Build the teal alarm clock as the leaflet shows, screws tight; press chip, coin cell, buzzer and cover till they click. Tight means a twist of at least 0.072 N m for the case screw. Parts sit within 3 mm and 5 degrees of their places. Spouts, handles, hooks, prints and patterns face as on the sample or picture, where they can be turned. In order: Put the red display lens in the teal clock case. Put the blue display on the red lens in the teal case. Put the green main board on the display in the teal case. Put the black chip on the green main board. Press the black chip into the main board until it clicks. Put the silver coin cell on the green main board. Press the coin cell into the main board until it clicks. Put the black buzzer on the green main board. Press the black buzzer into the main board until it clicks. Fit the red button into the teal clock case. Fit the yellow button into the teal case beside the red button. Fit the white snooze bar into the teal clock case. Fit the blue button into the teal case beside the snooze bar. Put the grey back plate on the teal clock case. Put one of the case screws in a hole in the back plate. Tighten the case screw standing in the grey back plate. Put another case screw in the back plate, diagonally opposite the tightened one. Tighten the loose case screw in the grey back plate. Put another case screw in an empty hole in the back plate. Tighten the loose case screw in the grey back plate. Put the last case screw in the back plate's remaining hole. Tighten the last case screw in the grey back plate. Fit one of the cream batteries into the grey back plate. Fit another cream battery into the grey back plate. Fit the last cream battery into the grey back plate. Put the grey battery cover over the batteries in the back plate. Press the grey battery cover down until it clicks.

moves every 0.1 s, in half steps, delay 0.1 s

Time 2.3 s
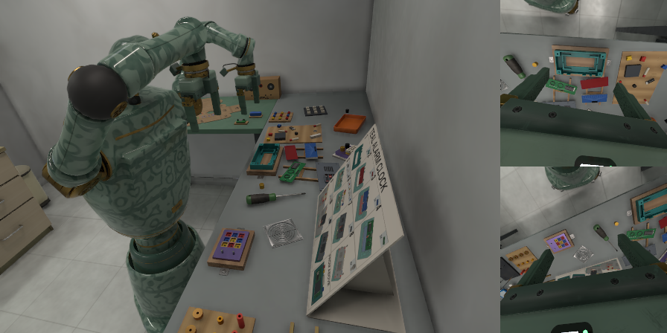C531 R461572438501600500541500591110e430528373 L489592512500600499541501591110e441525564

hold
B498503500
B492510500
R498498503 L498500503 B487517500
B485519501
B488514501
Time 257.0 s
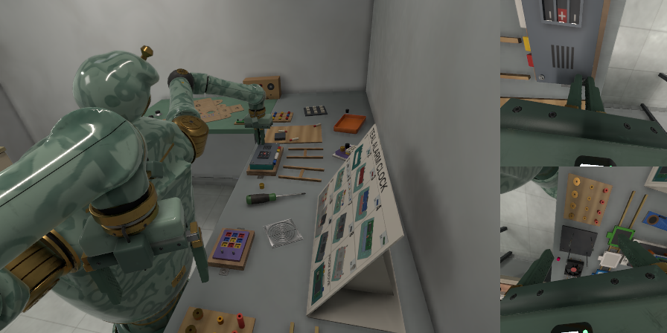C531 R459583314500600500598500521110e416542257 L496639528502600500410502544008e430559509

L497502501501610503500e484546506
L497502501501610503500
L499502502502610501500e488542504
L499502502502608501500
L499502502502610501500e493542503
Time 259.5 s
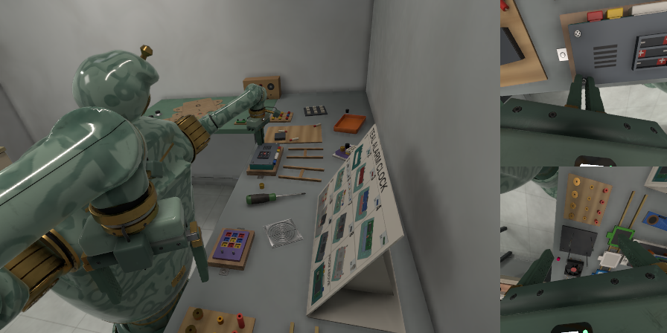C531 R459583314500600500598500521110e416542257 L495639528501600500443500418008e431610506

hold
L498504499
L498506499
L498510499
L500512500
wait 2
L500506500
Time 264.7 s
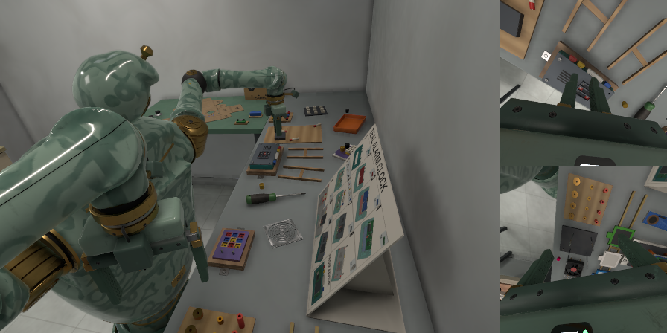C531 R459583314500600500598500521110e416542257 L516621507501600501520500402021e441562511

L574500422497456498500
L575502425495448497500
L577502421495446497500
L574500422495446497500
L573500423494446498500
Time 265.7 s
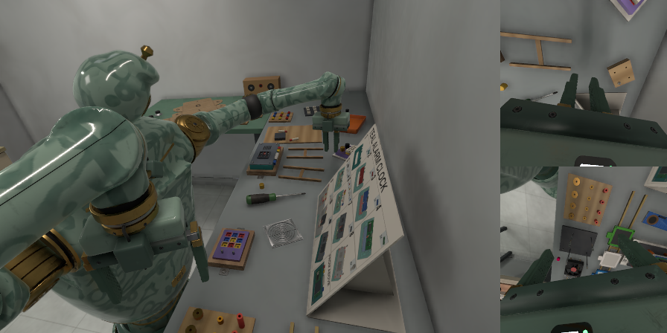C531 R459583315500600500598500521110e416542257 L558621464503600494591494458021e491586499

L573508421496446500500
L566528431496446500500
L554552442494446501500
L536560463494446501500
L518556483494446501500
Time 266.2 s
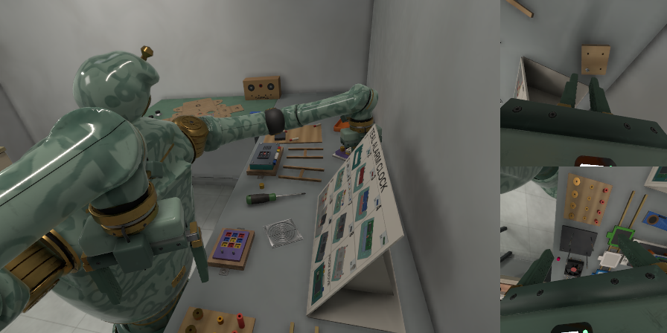C531 R459583314500600500598500521110e416542257 L575629445504599490600496508021e509595479

L506540494494446501500
L500524500494452501500
L501512503496472500500
L499504502498490499500
L499498502500498500500
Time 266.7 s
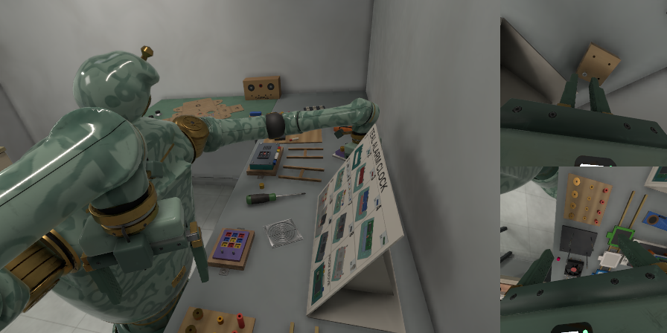C531 R459583314500600500598500521110e416542257 L577637444507599488589500546021e508598479

hold
hold
L500514500498502499500
L503526499496502500500
L503528499
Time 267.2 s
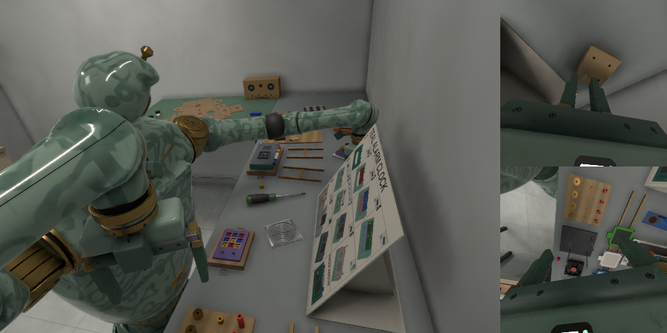C531 R459583314500600500598500521110e416542257 L577639444507599487589500545021e508599479

L499524497498500499500
L499520497
L499514497
hold
L500504500
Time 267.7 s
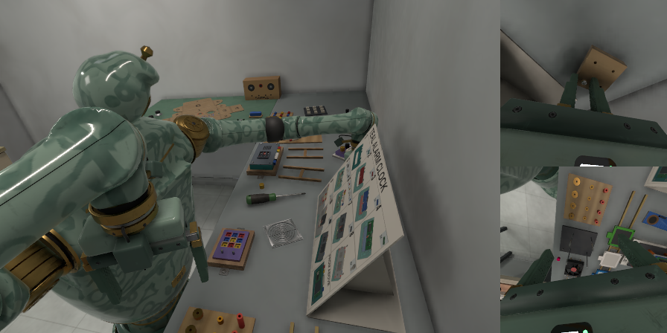C531 R459583314500600500598500521110e416542257 L577644443507599486589500545021e507601478

hold
hold
L500498500
L500494500
hold
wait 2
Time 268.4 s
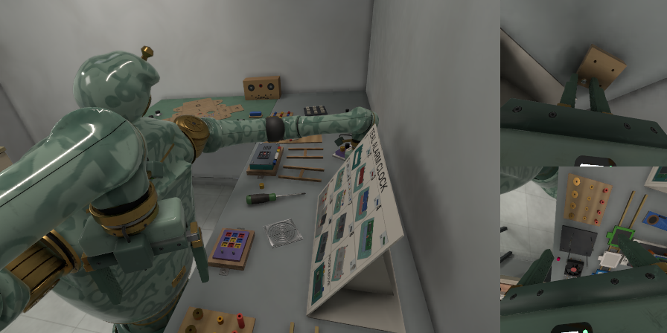C531 R459583314500600500598500521110e416542257 L578644443507599486589500545021e508601478

L499498502500500500479
hold
hold
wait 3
L498496499
L498484499
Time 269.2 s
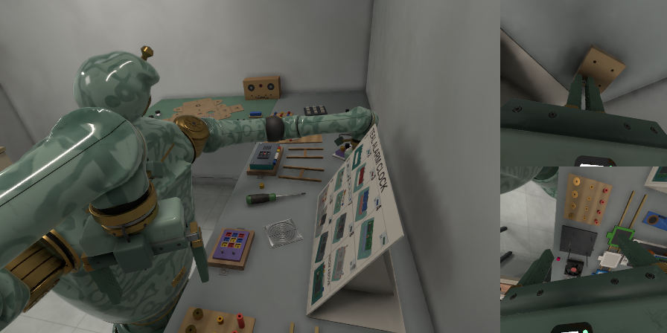C531 R459583314500600500598500521110e416542257 L578644444507599486589500545008e507601479

L498470503500496500500
L484458518501472506500
L466454538502444508500
L455456552502432508500
L449464557501428510500
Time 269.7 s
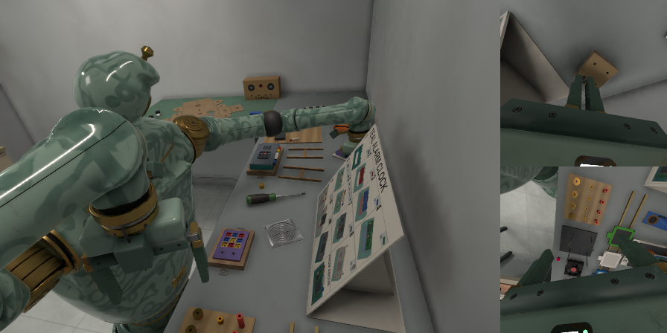C531 R459583314500600500598500521110e416542257 L574635448507599488577502564008e505596483

L441470557502426511500
L436476551503428509500
L428482549505426508500
L424490544503428507500
L421494537503428507500
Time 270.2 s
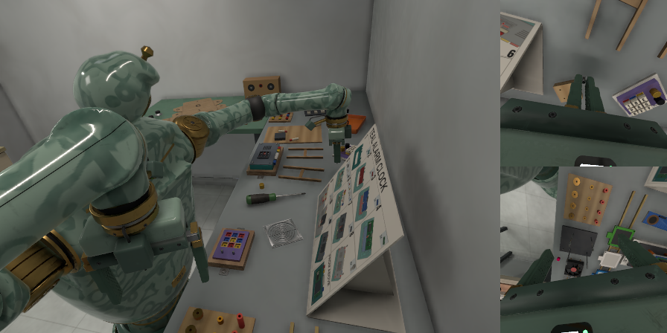C531 R459583314500600500598500521110e416542257 L557628462505600495518504598008e492586498

L419496533504426505500
L419498533504426505500
L419498533505426503500
L419498533504426500500
L419498533504428500500
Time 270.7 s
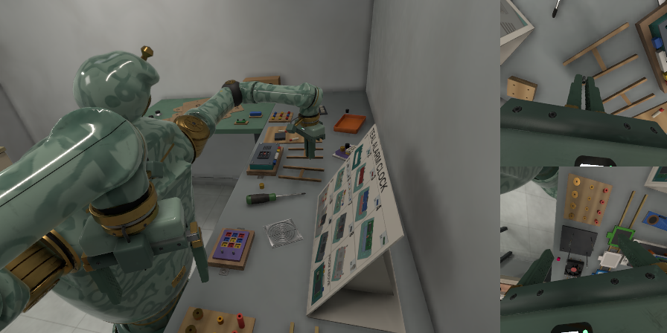C531 R459583314500600500598500521110e416542257 L536628471502600501451499587008e473573508

L416498534504426500500e425446509
L419498533507428500500e427450503
L419502533508428498500e427448496
L422506533507428497500e430450490
L435514527508428495500e447460490
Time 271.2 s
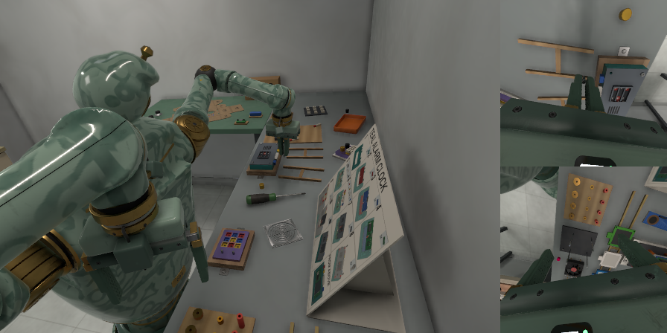C531 R459583314500600500598500521110e416542257 L516628480499600507409496541008e452558509

L451522521508430495500e470470490
L472524510508442495500e491482492
L491518503505458496500
L497510501502476497500
L499502502501492498500
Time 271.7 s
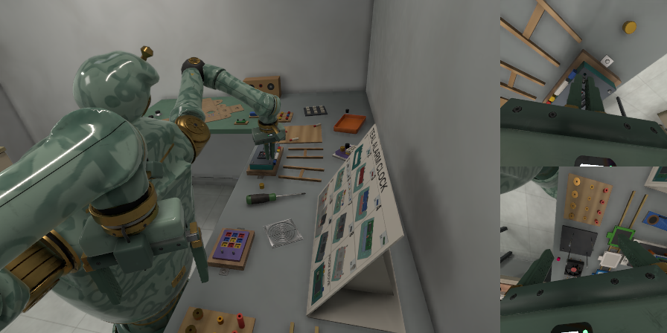C531 R459583314500600500598500521110e416543257 L503633485496599513403499477008e445551507

hold
hold
L497506501
L494510501
L496510502
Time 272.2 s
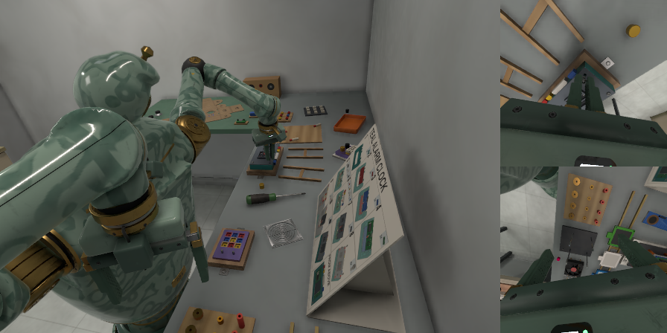C531 R459583314500600500598500521110e416542257 L502634485497599513404500473008e445550507

L499508502
L500508500
L498506499
hold
L500502500
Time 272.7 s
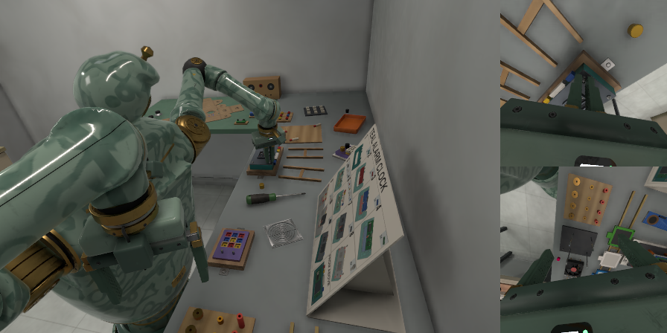C531 R459583314500600500598500521110e416542257 L502637485497599513404500473008e446551507

hold
L498500499
L498500499
L499500502
hold
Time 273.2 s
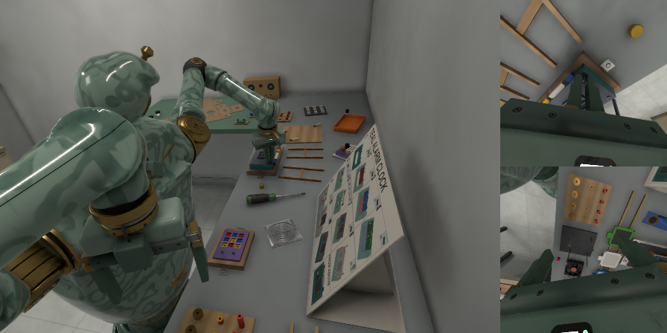C531 R459583314500600500598500521110e416542257 L502637485497599513404500473008e446551507

L502500501
L501500498
L498500499
hold
hold
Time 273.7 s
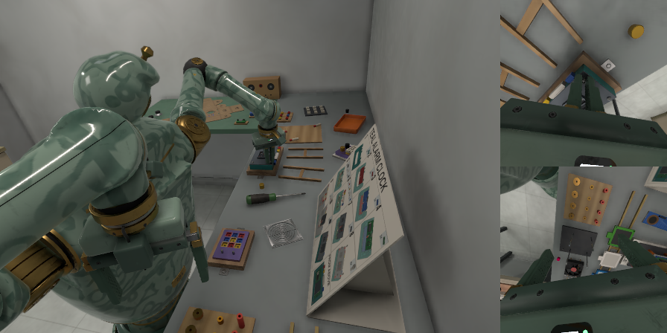C531 R459583314500600500598500521110e416542257 L502638485497599513404500473008e446551507

hold
L500502500
L500506500
hold
L498500499499500502510
L498500499499500502506
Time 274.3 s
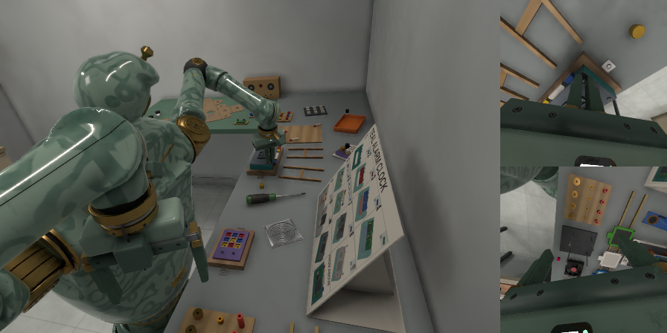C531 R459583314500600500598500521110e416542257 L502638485497599513404500473008e447551508

hold
hold
L499500502498500499500
L499500502486500496500
L499500502475500494500e458516506
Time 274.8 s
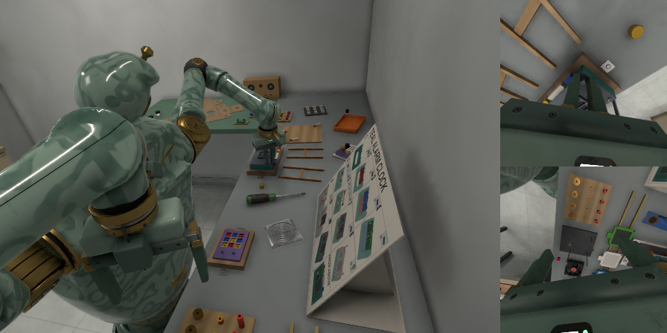C531 R459583314500600500598500521110e416542257 L502638485496599513404500474014e447552508

L499498502480500494500
hold
hold
hold
L499500502500500500486
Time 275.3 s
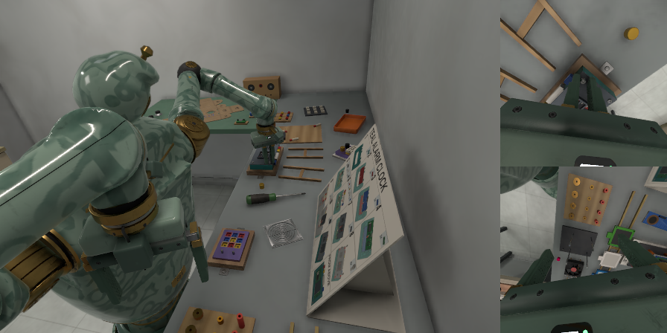C531 R459583314500600500598500521110e416542257 L502638485500600500404500474014e440554508

hold
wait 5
L498502499
hold
L498502499500508500500
L498502499502544501500
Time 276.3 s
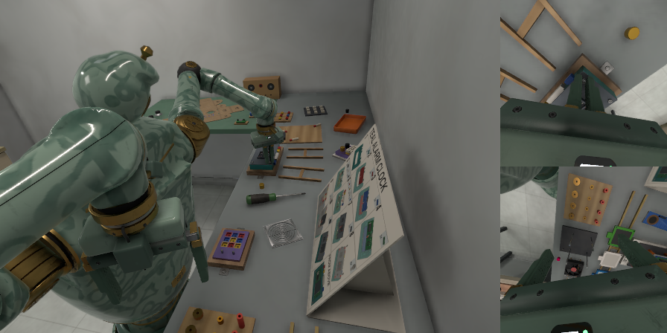C531 R459583314500600500598500521110e416542257 L502639485500600500404500473008e440554508

L500502500501584503500e495524508
L500502500499602502500
L498502499499604502500e492530509
L497502501501606503500
L497502501501608503500e493530507
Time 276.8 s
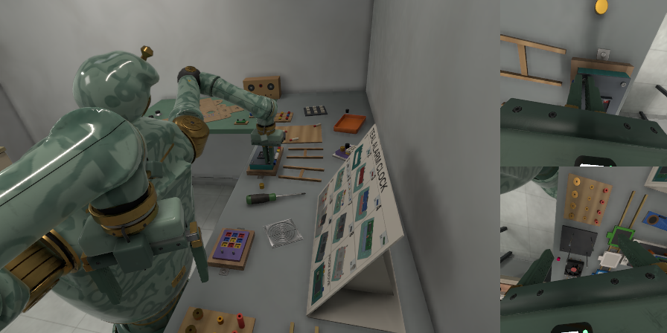C531 R459583314500600500598500521110e416542257 L502639485500600500406500534008e439559510

L497502501501606503500
L497502501501606503500e494532506
L497502501501606503500
L497502501501606503500e498530503
L499502502501606503500
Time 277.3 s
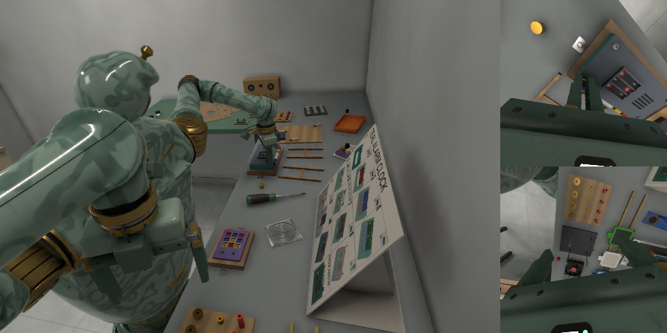C531 R459583314500600500598500521110e416542257 L502639485501600500479500598008e437567511

L499502502501606503500e498530503
L499502502501604503500
L499502502501606503500e495530504
L499502502501606503500
L499502502501606503500e496530502
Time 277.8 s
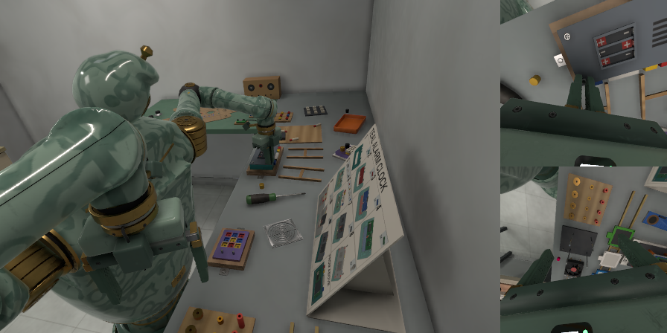C531 R459583314500600500598500521110e416542257 L502639485500600500578500563008e436574512

L499502502501606503500
L499502502499604502500e496532500
L499502502499602502500
L499500502501604503500e498536499
L499500502502606501500
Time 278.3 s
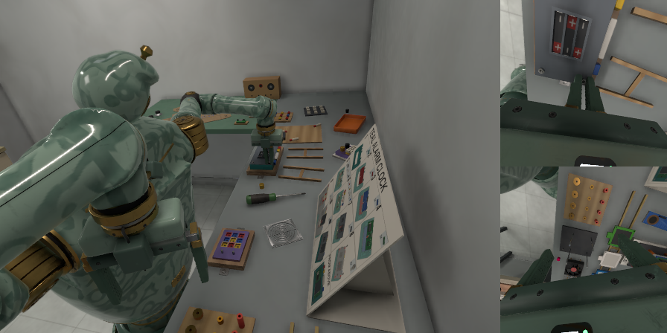C531 R459583314500600500598500521110e416542257 L502639485500600500598500478008e435582512

L500500500499604502500e498528499
L500500500499604502500e502534497
L500500500499604502500
L500500500501604503500e502532497
L498500499501604503500
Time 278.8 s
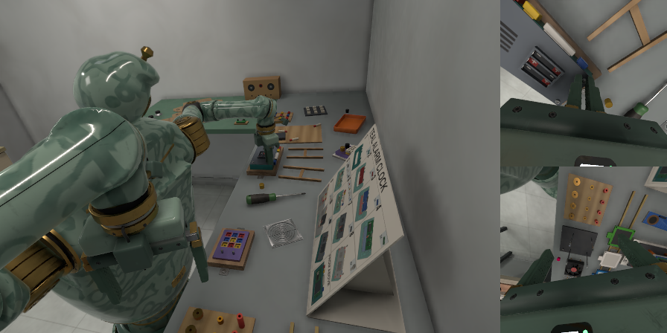C531 R459583314500600500598500521110e416543257 L502639485500600500525500403008e435591512

L498500499499602502500e502532497
L500500500499598502500
L500500500500562500500
hold
hold
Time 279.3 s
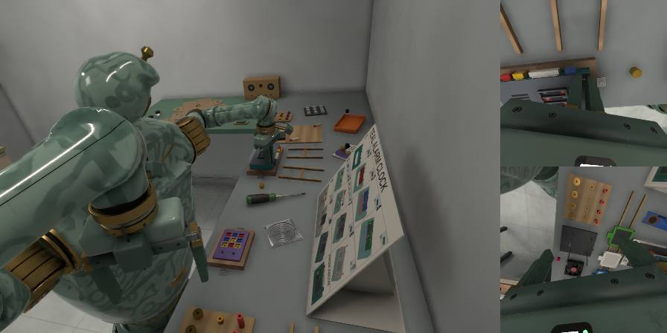C531 R459583314500600500598500521110e416543257 L502639485500600500442500418008e436598510

hold
L500500500500500500510
L498500499500500500506
L498498499
hold
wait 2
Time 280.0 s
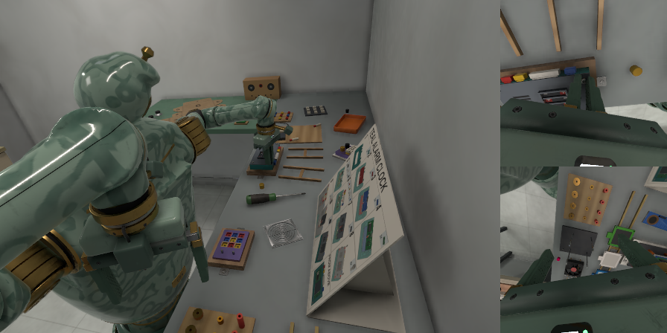C531 R459583314500600500598500521110e416543257 L502639485500600500442500419010e435598510

L499500502500476500500e500498500
L499500502500434500500
L500500500499406497500e497470505
L500500500499398497500e498474503
L500498500501396498500
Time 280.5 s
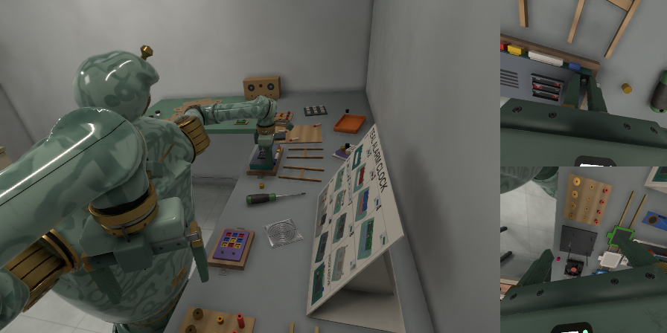C531 R459583314500600500598500521110e416542257 L502639485500600500480500402014e435594511

L500500500501396498500e497468505
L500500500499396497500e496474502
L499498502499398497500e499472502
L497498501501396498500e499472502
L498500499501396498500
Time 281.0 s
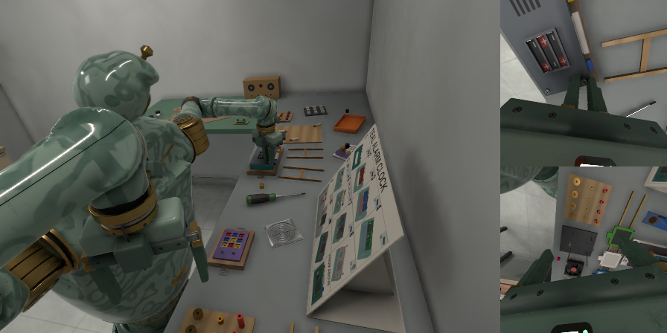C531 R459583314500600500598500521110e416542257 L502639485500600500578500437014e435586512

L500500500499396497500e503472499
L500498500499398497500
L499500502499396497500e506472499
L500500500500396500500
L500500500498398499500e503476499
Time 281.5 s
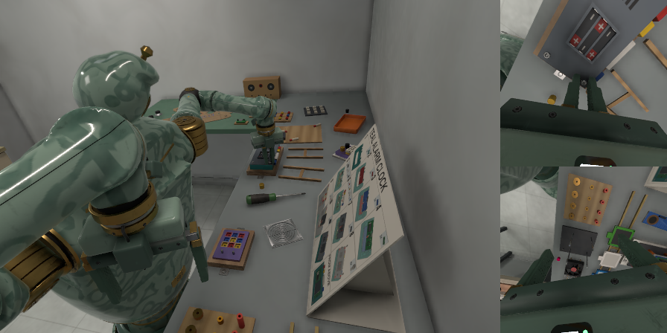C531 R459583314500600500598500521110e416542257 L502639485500600500595499532014e435578512

L498500499499398497500
L498498499501398498500e503476499
L500498500501396498500
L500500500499398497500e505474496
L497500501498398499500
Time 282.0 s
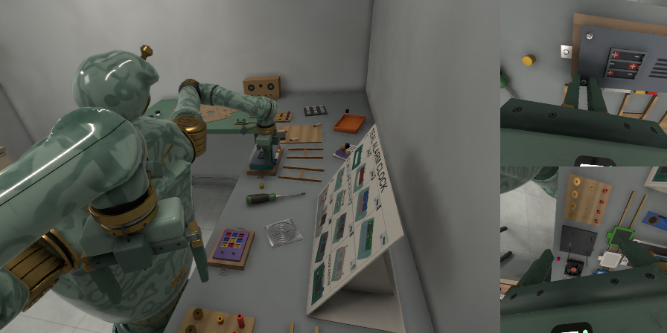C531 R459583314500600500598500521110e416542257 L502639485500600501535499594014e436570512

L499500502498398499500e505476496
L500500500501396498500
L500500500501396498500e508476495
L498500499499396497500
L499500502499418497500e503482495
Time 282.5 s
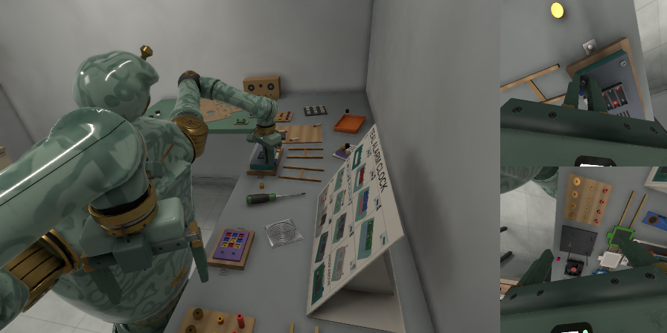C531 R459583314500600500598500521110e416542257 L502639485499600500442499581014e438562511

L499500502500462500500
hold
L500500500500500500500
L500500500500500500486
hold
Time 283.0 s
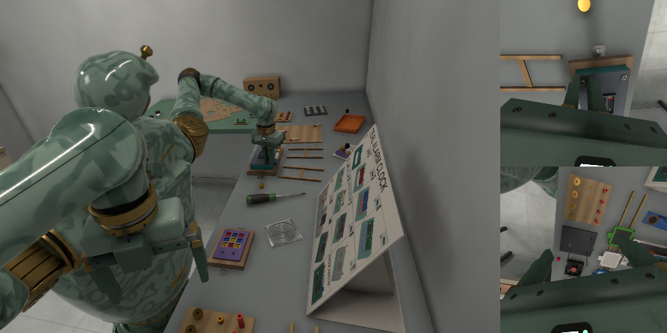C531 R459583314500600500598500521110e416542257 L502639485500600500416500554012e439560510

hold
hold
L500500500500524500500
L500500500500566500500e492520505
L500500500500594500500
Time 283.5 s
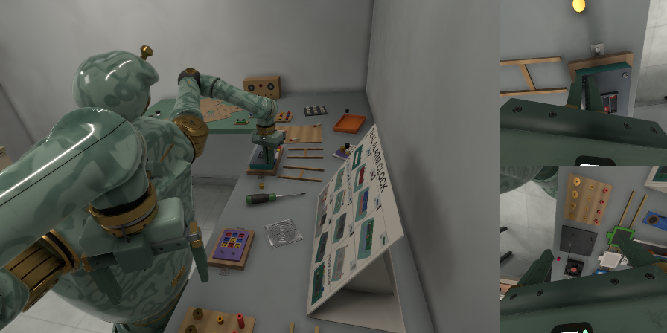C531 R459583314500600500598500521110e416542257 L502639485500600500420500560008e439560510

L500500500499604502500e494528506
L500500500501604503500e494530506
L500500500501606503500
L500500500501604503500e494528506
L500500500501604503500
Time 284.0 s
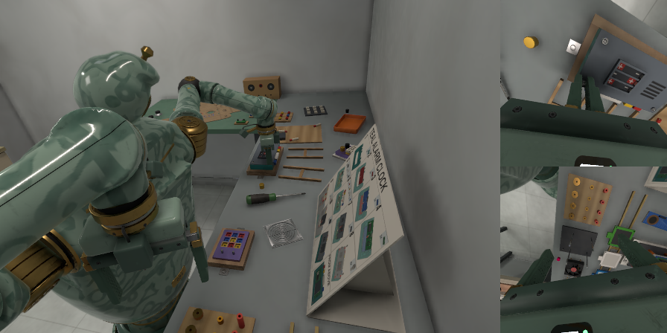C531 R459583314500600500598500521110e416542257 L502639485500600500513500599008e437567511

L500500500499604502500e495528504
L498500499501604503500
L498500499502604501500e497530501
L498498499502604501500
L498500499499604502500e497530501
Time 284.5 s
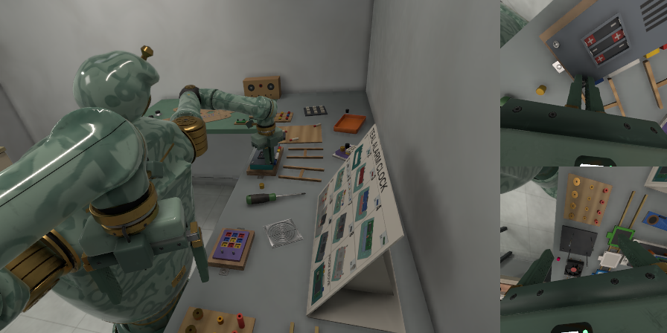C531 R459583314500600500598500521110e416542257 L502639485500600500586500551008e435575512

L498500499499604502500
L498498499502604501500e497530501
L498498499502606501500
L498498499501604503500e504530498
L497498498501604503500
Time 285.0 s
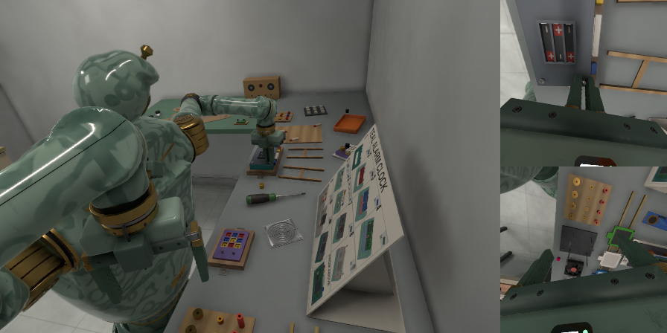C531 R459583315500600500598500521110e416542257 L502639486501600500585499447008e435583512

L497498498499604502500e499530497
L496498500499606502500e500534496
L496498500501604503500e502530497
L496500500501602503500e503530495
L496500500501604503500e503532495
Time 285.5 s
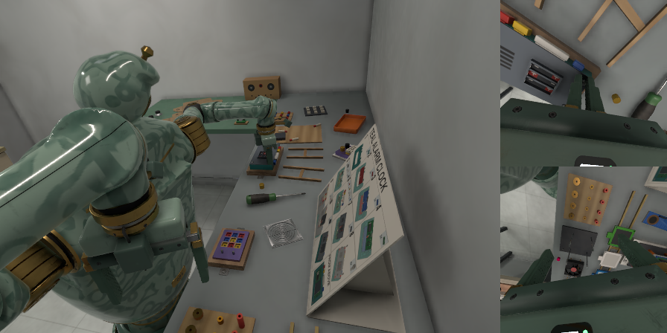C531 R459583314500600500598500521110e416542257 L502639485501600500512500401008e435592511

L494500501501604503500
L496498502501604503500e502532494
L496498502501602503500
L496500502501580503500e506522494
L496500502501540503500
